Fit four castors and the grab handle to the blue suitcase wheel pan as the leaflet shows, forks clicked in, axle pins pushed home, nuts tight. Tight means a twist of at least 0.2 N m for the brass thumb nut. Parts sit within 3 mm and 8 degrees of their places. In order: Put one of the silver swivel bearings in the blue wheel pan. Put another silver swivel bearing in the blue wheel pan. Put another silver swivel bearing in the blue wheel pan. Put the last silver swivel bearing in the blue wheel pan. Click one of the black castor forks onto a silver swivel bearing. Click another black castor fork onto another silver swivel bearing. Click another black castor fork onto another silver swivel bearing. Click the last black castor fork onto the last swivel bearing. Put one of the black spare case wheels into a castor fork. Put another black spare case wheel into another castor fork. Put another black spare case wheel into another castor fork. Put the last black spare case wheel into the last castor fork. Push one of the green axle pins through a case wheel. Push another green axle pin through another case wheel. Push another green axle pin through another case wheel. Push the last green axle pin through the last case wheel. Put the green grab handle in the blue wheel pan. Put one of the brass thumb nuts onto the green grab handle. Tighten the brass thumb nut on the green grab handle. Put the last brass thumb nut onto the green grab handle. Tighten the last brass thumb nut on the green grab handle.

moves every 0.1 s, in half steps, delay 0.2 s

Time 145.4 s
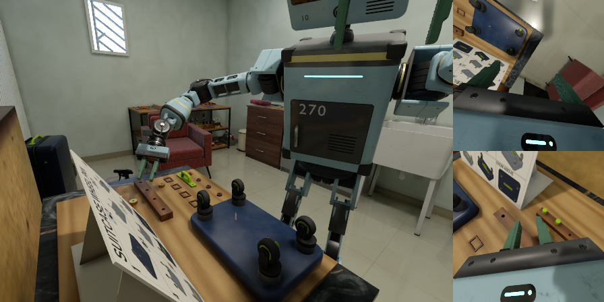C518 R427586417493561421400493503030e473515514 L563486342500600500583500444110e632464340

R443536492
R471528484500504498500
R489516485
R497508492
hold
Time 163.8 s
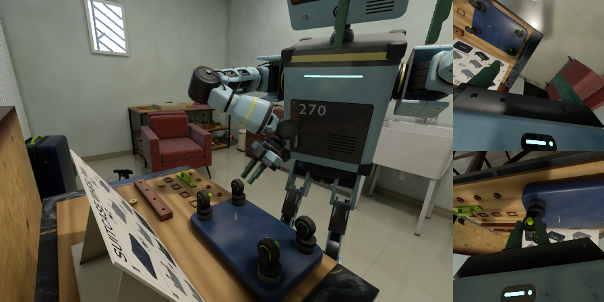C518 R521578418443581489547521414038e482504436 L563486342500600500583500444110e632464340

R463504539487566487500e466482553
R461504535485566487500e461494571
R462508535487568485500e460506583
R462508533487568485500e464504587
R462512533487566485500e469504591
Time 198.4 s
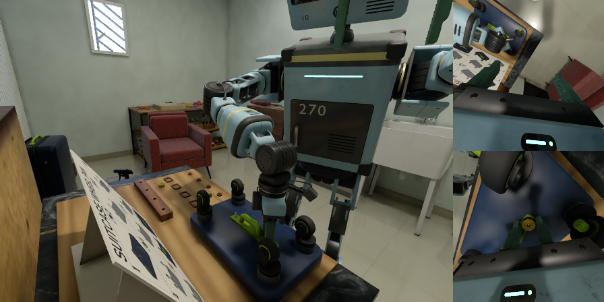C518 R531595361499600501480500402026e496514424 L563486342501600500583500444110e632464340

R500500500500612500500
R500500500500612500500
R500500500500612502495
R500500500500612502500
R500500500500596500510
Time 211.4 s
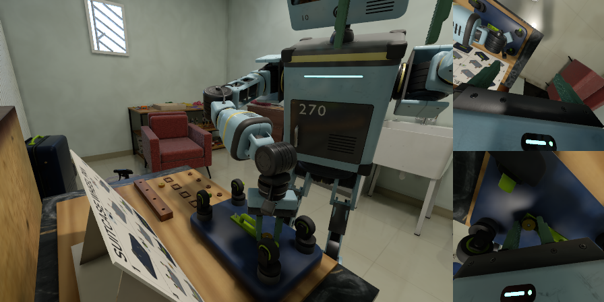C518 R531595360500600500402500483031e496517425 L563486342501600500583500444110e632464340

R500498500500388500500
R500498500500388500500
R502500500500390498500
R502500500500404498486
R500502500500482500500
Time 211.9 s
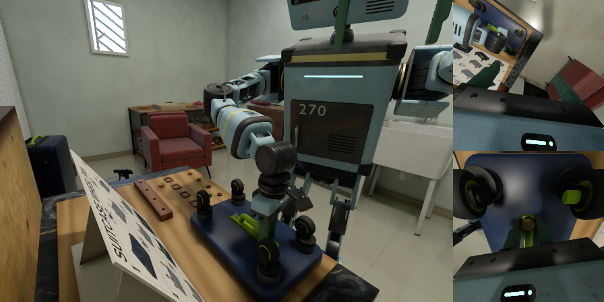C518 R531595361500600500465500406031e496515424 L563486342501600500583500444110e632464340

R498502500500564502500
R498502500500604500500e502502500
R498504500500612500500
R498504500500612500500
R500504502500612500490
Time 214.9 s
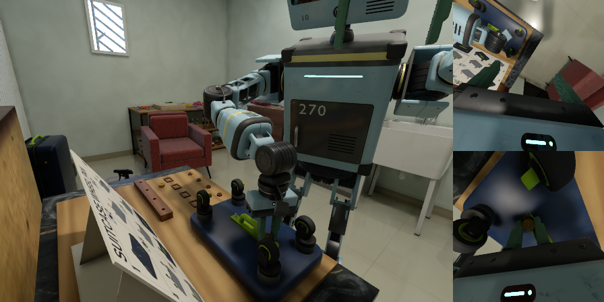C518 R531595360499600500403500477024e496517425 L563486342501600500583500444110e632464340

hold
hold
R500500500500512500500
R500500500500524500500
R500500500500520500500
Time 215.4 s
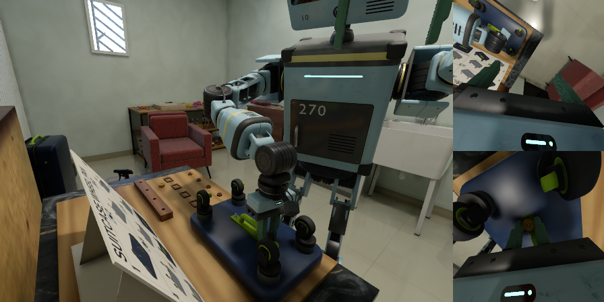C518 R531595361499600500412500453024e496516425 L563486342501600500583500444110e632464340

hold
hold
R500500500500504500510
R500500500500504500509
hold
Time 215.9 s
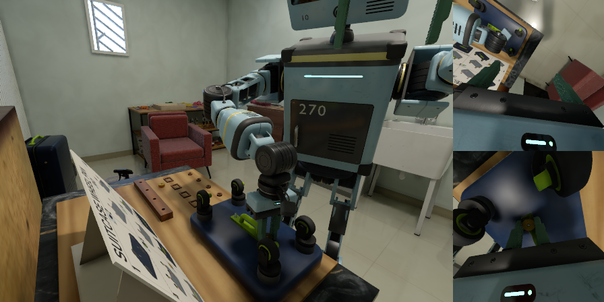C518 R531595360499600500408499461024e496517425 L563486342501600500583500444110e632464340

hold
hold
hold
R500478500
R498452502
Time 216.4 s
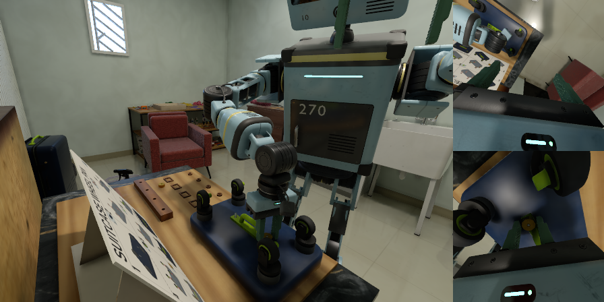C518 R531595360499600500407499462033e496517425 L563486342501600500583500444110e632464340

R485430513500502500500
R470420528500502500505
R449418546500504500500
R436426561502506500500
R427440570502506498500
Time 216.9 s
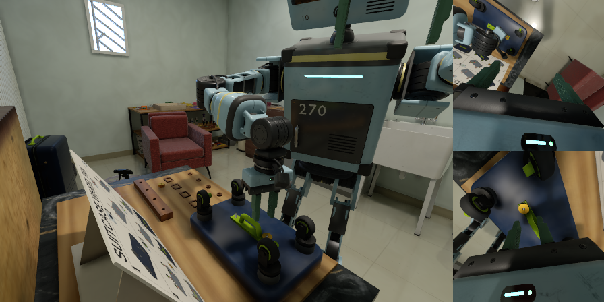C518 R525577366499600500407499464033e486506432 L563486342500600500583500444110e632464340

R421450576500506500500e438464589
R418466580500506500500e447470594
R414476581502506500500
R414488581502506500500
R412498583502506500500
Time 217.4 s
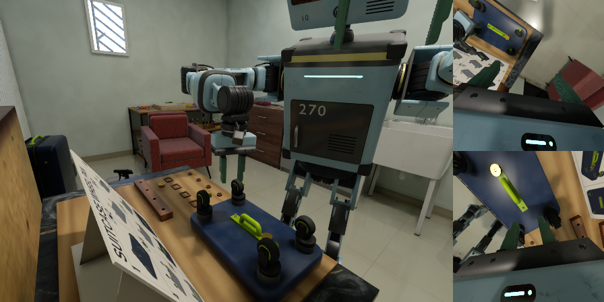C518 R501564389500600500405500470038e471498456 L563486342500600500583500444110e632464340

R412504583500506500500
R414512583500508500500
R416520582502508500500e493500593
R416528581502506500500e499500588
R416532579500506500500e504506584
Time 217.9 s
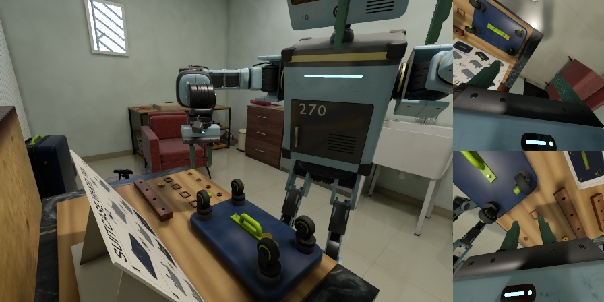C518 R480567410500600500403500476038e466498484 L563486342500600500583500444110e632464340

R416540579500506500500e508510576
R417542576500506502500e509506566
R421548576500506502500e510506555
R423552574500506500500
R423558572500506500500
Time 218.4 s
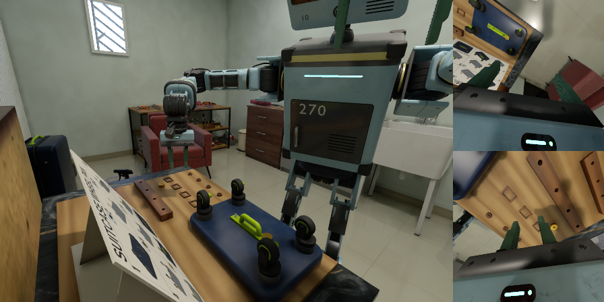C518 R457578431500600500402500481038e468500504 L563486342501600500583500444110e632464340

R429564567500506500500
R436564561500504500500
R451558546
R470548528500502502500
R487532511
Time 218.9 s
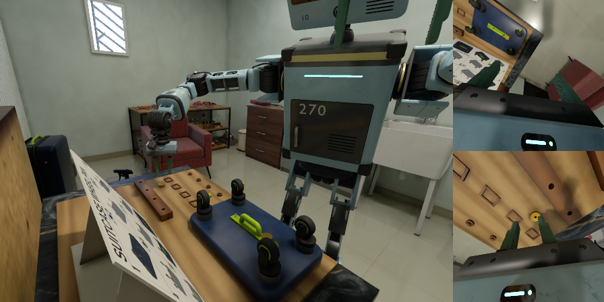C518 R440594448501600500401501485038e469504510 L563486342501600500583500444110e632464340

R496518502
R500508498
hold
hold
hold
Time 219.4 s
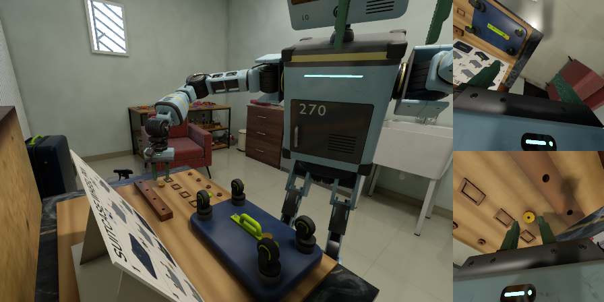C518 R438599449500600500401500486038e469505508 L563486342501600500583500444110e632464340

R500512498
R500526498
R500530498
R498526500
R500518500
R500508500
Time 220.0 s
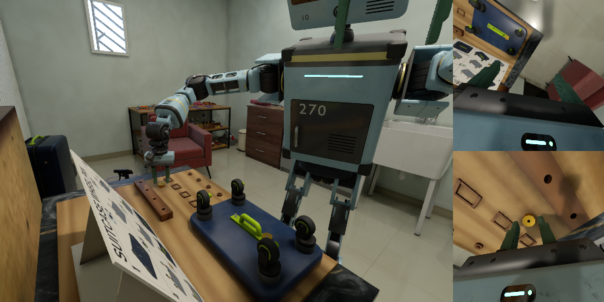C518 R438604449500600500401500486038e469508506 L563486342501600500583500444110e632464340

hold
hold
R500500500500500500480
hold
hold
hold
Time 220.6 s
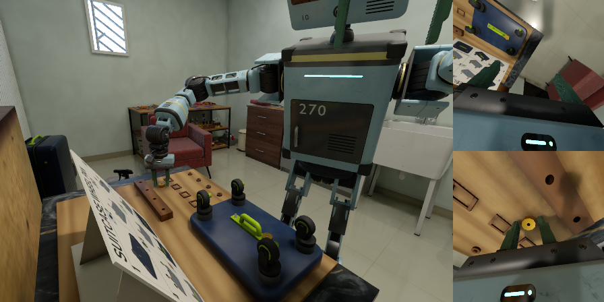C518 R438606449500600500401500486026e469508505 L563486342501600500583500444110e632464340

hold
hold
R504482498500498500490
R511462491500496500500
R532442472500488500500
R555434452500476500500e498476504
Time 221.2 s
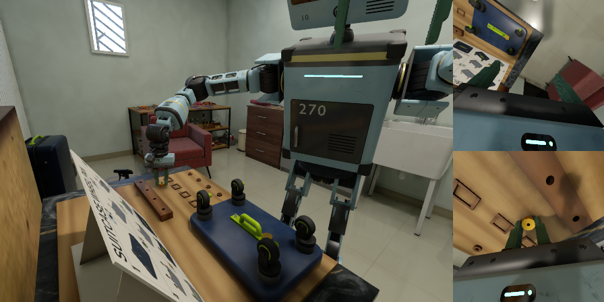C518 R440601448500600500401500484025e469507507 L563486342501600500583500444110e632464340

R568436441500468500500e495480490
R577444434502462498500e492484477
R581452432502460500500
R583458430500460500500
R585462425500460498500
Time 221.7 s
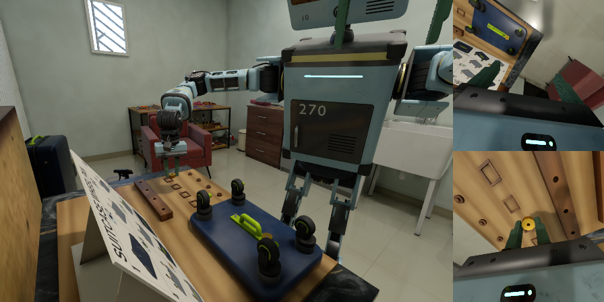C518 R457586432500600501410500456025e467502503 L563486342501600500583500445110e632465340

R587470425500460498500
R589474423500460500500
R589480425500460500500
R589486423500460500500e503496410
R591490423500458498500e509496403
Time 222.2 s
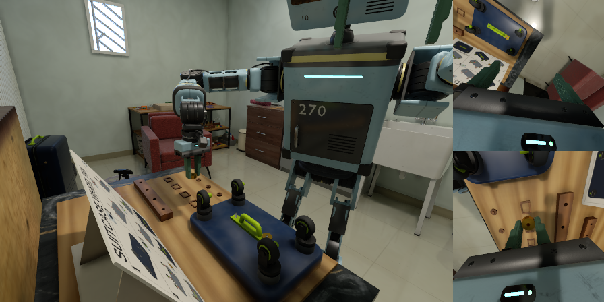C518 R481578412499600501433500426025e466502485 L563486342501600500583500444110e632464340

R591498423500460498500e517504400
R589510425500462500500e523512400
R583524428498466500500e531518403
R575538436500472500500
R553544456500482500500
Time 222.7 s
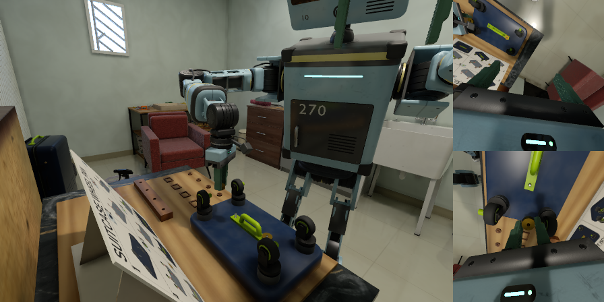C518 R505580392499600501465501406025e471504458 L563486342501600500583500444110e632464340

R526544478498492500500
R507534491
R502520498
hold
R500502500
